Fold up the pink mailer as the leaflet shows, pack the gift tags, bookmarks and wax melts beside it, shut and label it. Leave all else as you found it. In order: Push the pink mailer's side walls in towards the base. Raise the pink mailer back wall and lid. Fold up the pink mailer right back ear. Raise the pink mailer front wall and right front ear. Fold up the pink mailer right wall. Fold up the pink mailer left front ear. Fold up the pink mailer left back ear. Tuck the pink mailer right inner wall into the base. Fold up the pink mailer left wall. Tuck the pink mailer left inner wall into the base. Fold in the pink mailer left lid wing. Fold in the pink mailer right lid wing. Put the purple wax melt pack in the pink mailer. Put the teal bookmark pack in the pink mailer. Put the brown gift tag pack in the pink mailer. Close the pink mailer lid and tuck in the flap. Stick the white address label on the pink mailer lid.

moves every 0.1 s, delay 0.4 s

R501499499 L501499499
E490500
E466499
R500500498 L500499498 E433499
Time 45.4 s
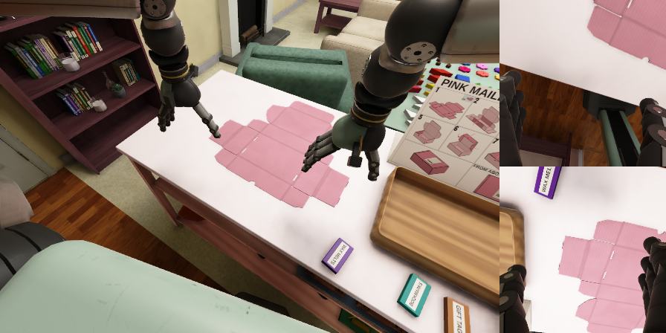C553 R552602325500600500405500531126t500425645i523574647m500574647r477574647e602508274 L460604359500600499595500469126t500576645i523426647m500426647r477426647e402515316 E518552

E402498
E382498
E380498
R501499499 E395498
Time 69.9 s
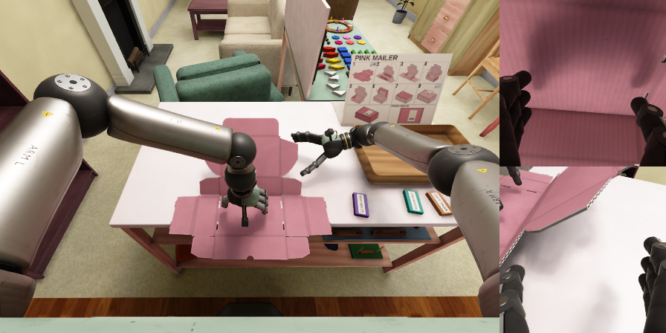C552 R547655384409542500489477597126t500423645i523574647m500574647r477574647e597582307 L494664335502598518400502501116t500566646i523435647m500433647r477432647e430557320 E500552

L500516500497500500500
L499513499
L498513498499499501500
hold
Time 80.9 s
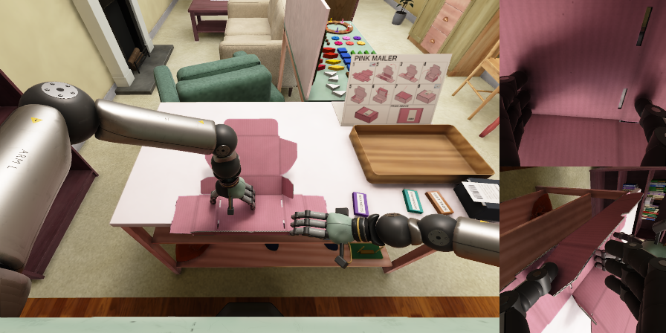C552 R537656314420556523443418499053t500462645i523533647m500533647r477533647e641572256 L486670341502600508400502501119t500570645i523432647m500433647r477432647e423559320 E500552

R476495503496493500500 Lt500490502
R475496497497494500500t500503500
R478498492497496500500t500503500
R482499491t500503500 Li500511504
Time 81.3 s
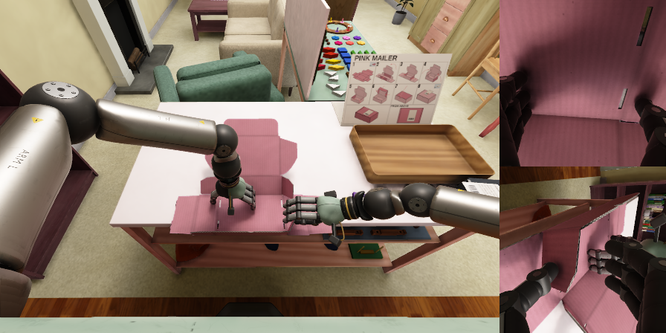C552 R531654321419557511443418500052t500463645i523533647m500533647r477533647e637574267 L486670341502600508400502500119t500570645i523432646m500433647r477432647e423559320 E500552

R489500491 Lt500490503
R507501493502500500500 Li500512504
R527502496504500500500t500502500 Lt500490503i500512504
R543502497506501500500
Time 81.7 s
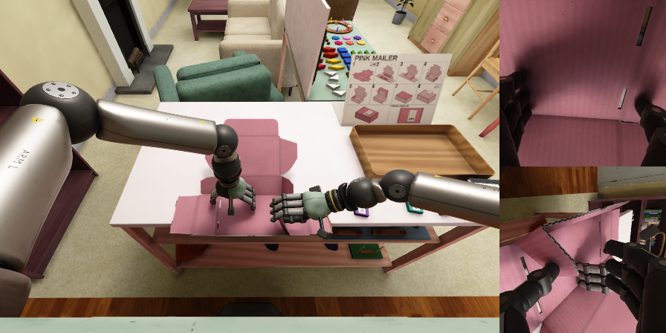C552 R523652321418557501443418500051t500464645i523533647m500533647r477533647e633577275 L486670341502600508400502500119t500570645i523432646m500433647r477432647e424559320 E500552

R550503496508501500500t500500501
R549509490509501500500t500499500 Li500513504
R545516483509502500500
R544520478510504500500t500499500
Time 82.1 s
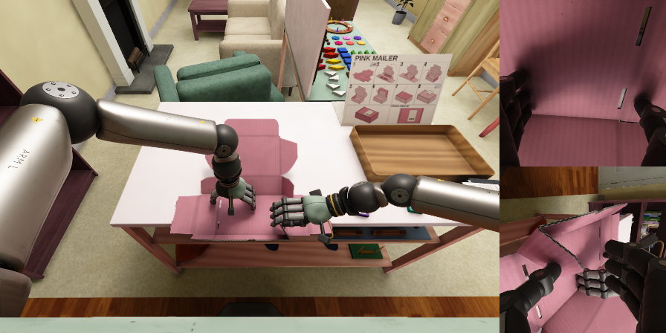C552 R525653317418557502443418497049t500466645i523533647m500533647r477533647e635576271 L486670341502600508400502500119t500569645i523432646m500433647r477432647e424559320 E500552

R542522475510504500500
R541523475510504500500
R539525476510504500500
R531533481507506500500
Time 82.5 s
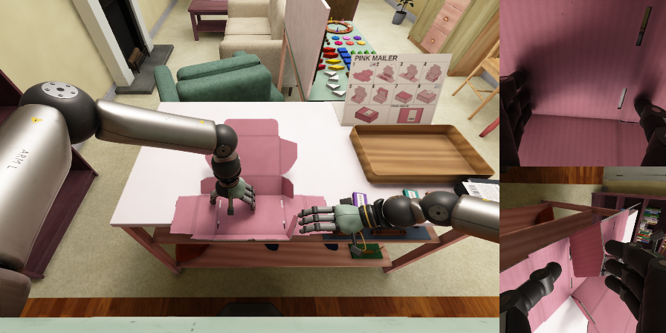C552 R543655315418557509443419489049t500466645i523533647m500533647r477533647e642570256 L486670341502600508400502501119t500569645i523432647m500433647r477432647e423559320 E500552

R520541489504508499500
R510546496501509499500e494525515 Lt500489503i500513503
R506547500500509499500
R503535512500507499500
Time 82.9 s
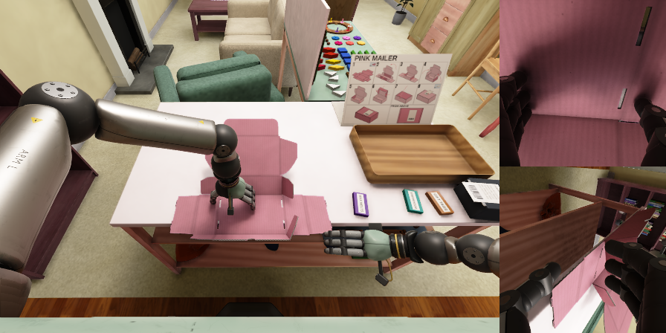C552 R564667303419553524442421479049t500466645i523533647m500533647r477533647e644565244 L486670341502600508400502501119t500569645i523432647m500433647r477432647e423559320 E500552

R500522522500504499500
R496507529
R494498526
R492487517500499500500 Li500514503
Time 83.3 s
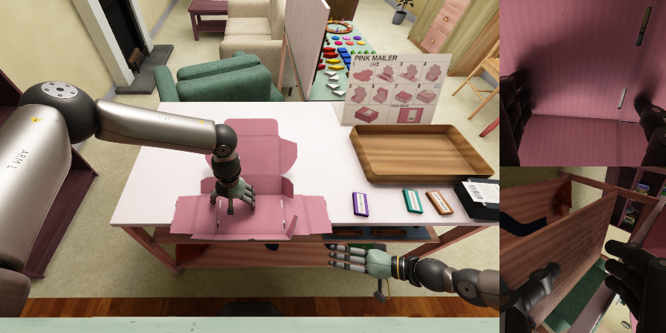C552 R571686301423553536439422484049t500466645i523533647m500533647r477533647e642575249 L486670341502600508400502501119t500569645i523432647m500433647r477432647e423559320 E500552

R492477506500496501500
R493470503500493502500
R493467503501492504500 Li500514504
R491467504501490504500
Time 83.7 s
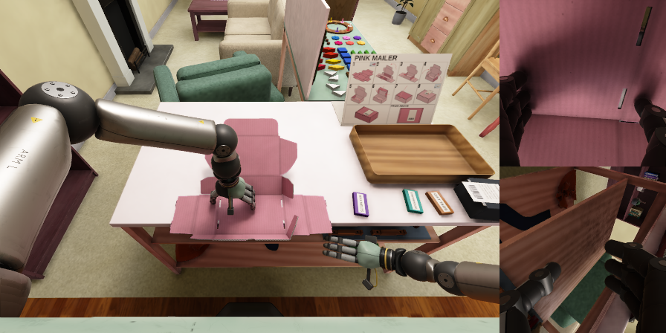C552 R570691312424553538438423486049t500466645i523533647m500533647r477533647e639581254 L486670341502600508400502500119t500570645i523432646m500433647r477432647e423559320 E500552

R489469503500489504500
R485470504500488505500
R483471505500487505500 Lt500488503
R480472505499485505500
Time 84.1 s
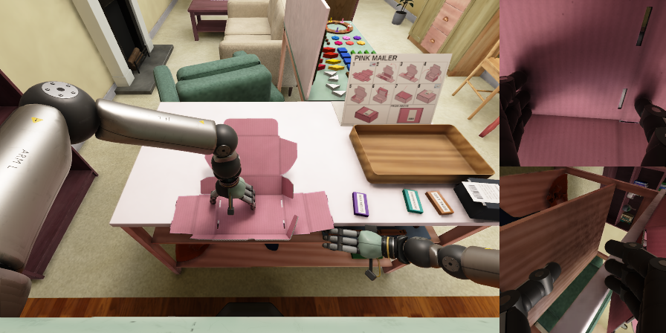C552 R567679314420550532442421480049t500466645i523533647m500533647r477533647e641575253 L486670341502600508400502500119t500570645i523432646m500433647r477432647e423559320 E500552

R479475506498485504500r500502500
R476480509497488503500e493501524
R475486511495492502500e491502526
R474488512493494501500 Li500515504
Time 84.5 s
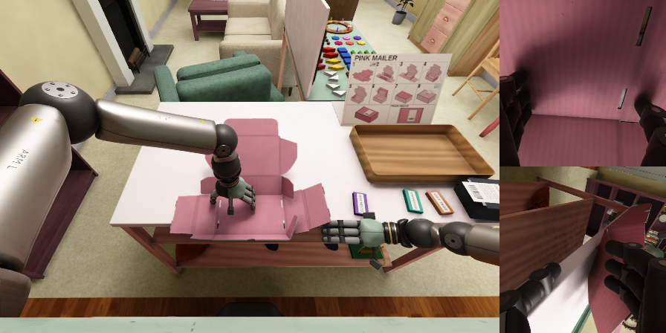C552 R561666315412545517452417470049t500466645i523533647m500533647r477532647e642572254 L486670341502600508400502501119t500570645i523432646m500433647r477432647e423559320 E500552

R475490512492495500500
R475491514491497500500
R477492517489500500500
R479492518488504499500r500502501
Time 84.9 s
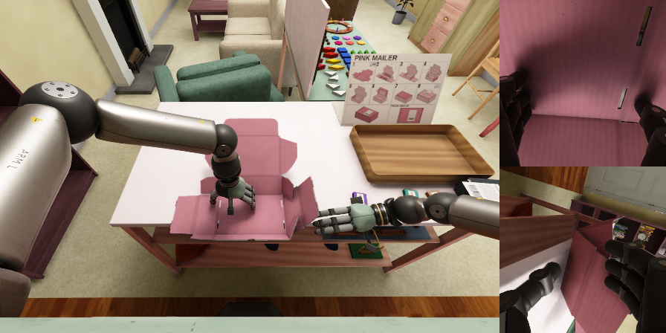C552 R551657318409541499462414467049t500466645i523533647m500533647r477532646e639572263 L486670341502600508400502500119t500569645i523432646m500433647r477432647e423559320 E500552

R479493519487507499500
R479494515490510501500
R478494511493511502500
R475496505496509501500r500501500
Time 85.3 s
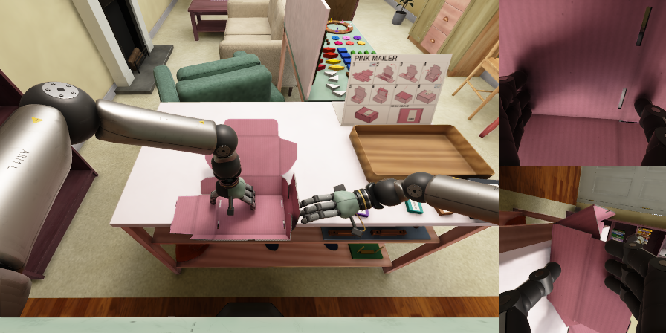C552 R541654323409539490464410478049t500466645i523533647m500533647r477533646e634575273 L486670341502600508400502500119t500569645i523432646m500433647r477432647e423559320 E500552

R473499502498505498500
R476502500499502496500 Li500516504
R482502500500501496500
R488501500
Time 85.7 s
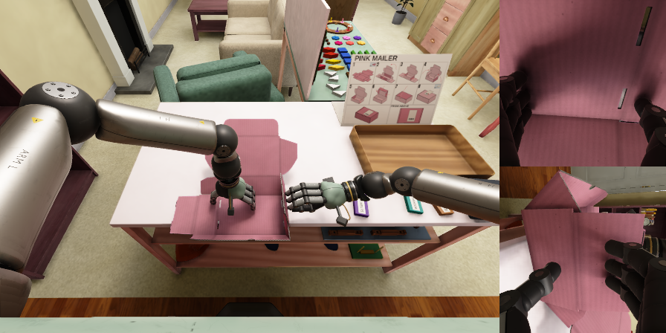C552 R533651330407537496463407496049t500466645i523533647m500533647r477533647e632578275 L486670341502600508400502500119t500570645i523432646m500433647r477432647e423559320 E500552

Rr500499500
hold
hold
R503500500t500498500i500504500m500504500r500504500 Lt500493501i500508501m500503500r500503500
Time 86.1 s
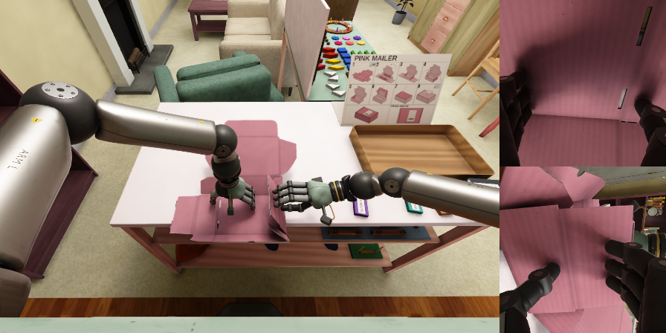C552 R524651331409542500458409501051t500465645i523533647m500533647r477534647e630580277 L485670341502600508400502500119t500570645i523432646m500433647r477432647e423559320 E500552

R510499500501499500500t500493500i500508500m500508500r500507500 Lt500491501m500507500r500507500
R520499500t500488500i500511500m500511500r500510500 Lt500488500i500511500m500510500r500510500
R529498500500500499500t500485500i500512500m500512500r500513500e509488491 Lt500487501i500515501m500511500r500511500
R535497500500500495500t500487500i500512500m500512500r500516499 Lt500486501i500516501m500513500r500511499
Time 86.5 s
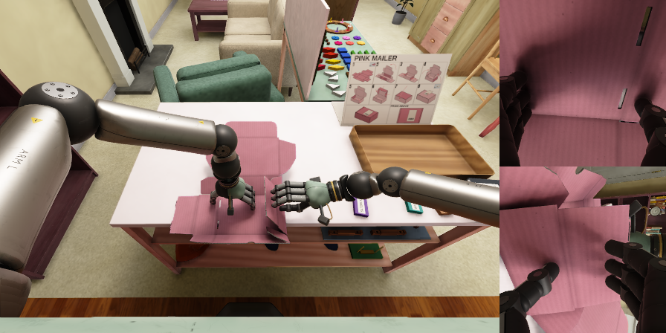C552 R523651331409542500458409501051t500464645i523533647m500533647r477533647e630580277 L485670341502600508400502501119t500570645i523432646m500433647r477432647e423559320 E500552

R536496500500500492500t500490500i500511500m500511500r500517499 L497512497t500485502i500518503m500515501r500511500
R532490499500500489500i500507500m500507500r500515499 Lt500484502i500519503m500515501r500511500
R527482500500499487500r500508499 Li500520503m500516501r500512500
R520472501500499485500r500499500 Lt500484503m500516502r500512500
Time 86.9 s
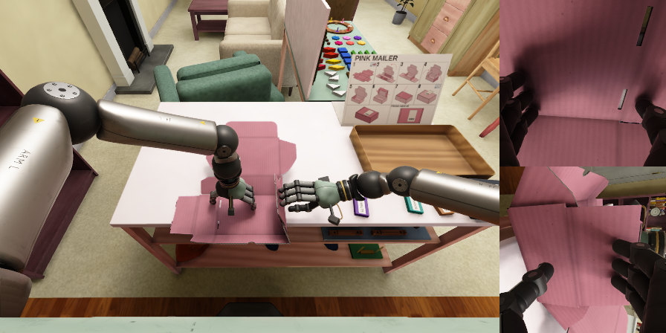C552 R530650330410543500457410500066t500457645i523541647m500541647r477540647e633577274 L486670341502600508400502501116t500570643i523432644m500436646r477440647e424560320 E500552

R514467501499500483500r500495501 L495510497t500484503m500516502r500512500
R512464501499500482500r500494501 L495500497t500483502m500516501r500505500
R508465500499499483500 L495487497t500484502i500518502r500505500
R495469500500499483500r500498500 L498468499t500488501i500515501m500511500r500504500
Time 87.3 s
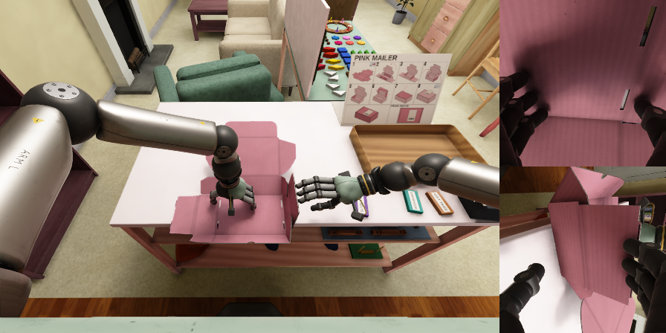C552 R546646331417556500444417499088t500446645i523552647m500552647r477559646e637568269 L486670341502600508400502500107t500568642i523434644m500443645r477453647e423560320 E500552

R481477499500499483500e487484531 L499452498501500500500t500492500i500512500m500505500
R471483499500500482500e479483542 L492454491501500496500t500492500i500511500m500505500
R465487500500500482500 L482467484500500491500t500491500i500510500m500505500
R461487501500499482500 L472477478500500486500t500489500i500505500m500505500e439492475
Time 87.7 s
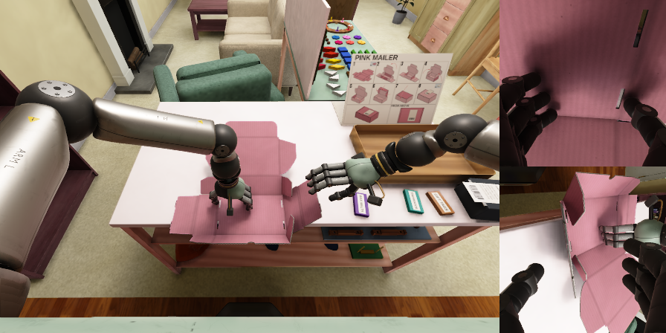C552 R552632330434575500425434500089t500446645i523553647m500553647r477554647e639560267 L485668340501600508400501500079t500554645i523450646m500458646r477463647e422558319 E500552

R459489501500499483500e455476553 L467484474500500484500t500489500i500504500
R457498498500500484500e446469550 L467488471500499483500t500494500i500503500m500504500r500504500
R456507495500500484500e434463547 L468488470500499482500t500483496i500511498m500511498r500510498
R453513493500500484500e422467544 L468487470500500482500t500499500i500501500m500500501r500501500
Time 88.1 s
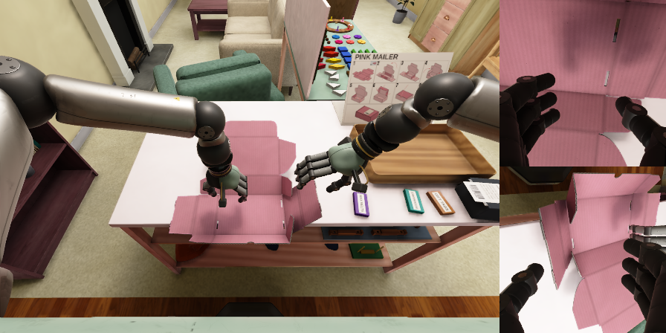C552 R542624330456590500410456500089t500445645i523553647m500553647r477553647e630552283 L482649337508599509400508501064t500546645i523463646m500464646r477466647e410548315 E500552

R452518493500500484500e416474537 L467489471500500482500t500499500m500498500r500497500
R459526494500500487500e423491528 L469493471501499482500
R470533495501499491500e442509519 L474498471502499482500
R486542496501499496500e466522512 L484511470503497484500m500499500
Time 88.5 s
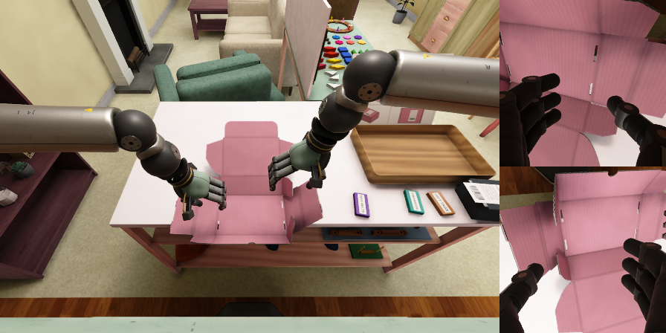C552 R526623330479598499402479500089t500445645i523553647m500553647r477553647e608540304 L469643325532594510405532500049t500536645i523468646m500469646r477470646e380549295 E500552

R497550498500500499500 L492523469505495484500
R502551499 L496529470506495485500
R502550499 L497531471506494485500
R500542498 L502531476505495486500
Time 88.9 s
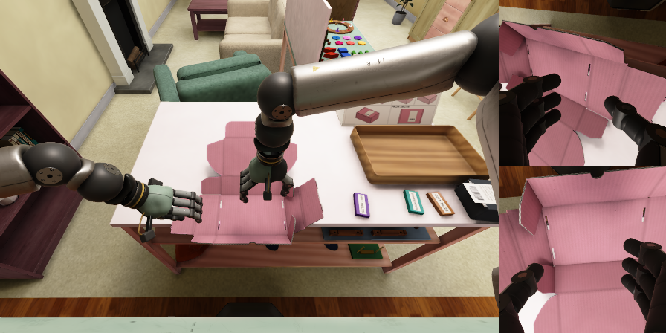C552 R510635328499600500400499500089t500445645i523553647m500553647r477553647e578535317 L458640313556582512418557500049t500534645i523467646m500468646r477467646e360555263 E500552

R500534498 L510531482504496489500
R501525499 L517525492503497493500e506519524
R502520499 L520519499502498496500e506520523
R501513499 L514509501
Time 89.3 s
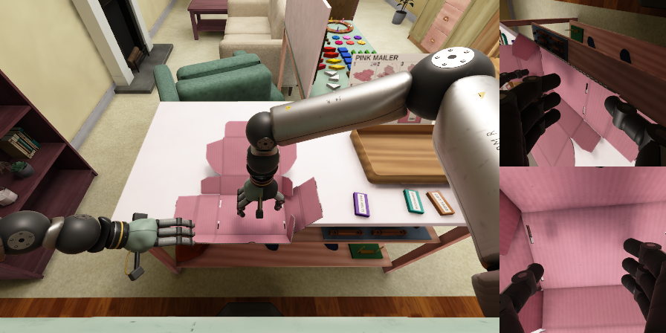C552 R508654328501600499400501500089t500446645i523553647m500553647r477553647e571549320 L455649302571567521431572499049t500534645i523467646m500467646r477467646e355560242 E500552

R502510499
R502510499 L501499500500500500500
L500500501
Ri500501500m500502500
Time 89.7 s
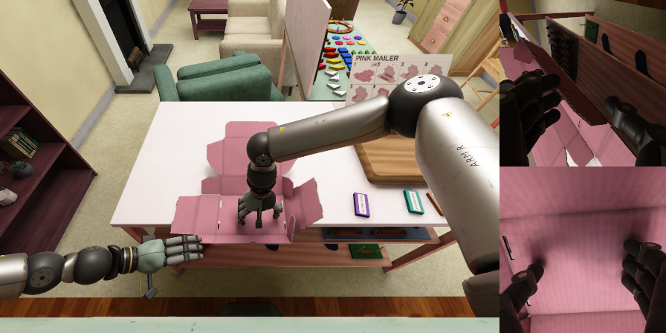C552 R508668328501600499400501500089t500445645i523553647m500553647r477553647e569557320 L460661296578555529442582500049t500534645i523467646m500467646r477467646e357568249 E500552

hold
Rr500502500
Rm500503500
L501498500
